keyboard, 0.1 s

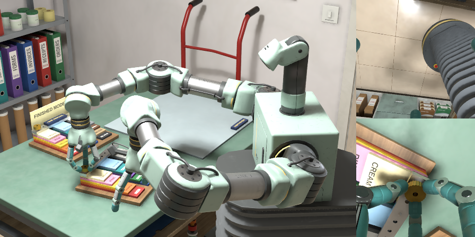R -317 916 1574, 0 100 0, -90 0 44, 21, tips 0 -19 146, 16 9 145, -16 9 145. L -96 791 1200, 0 100 0, -3 0 100, 142, tips 0 82 147, 71 -41 147, -71 -41 147. Base. Camera 1840, -1 43 90, 100 1 0

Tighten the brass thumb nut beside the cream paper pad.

R> e12 x15
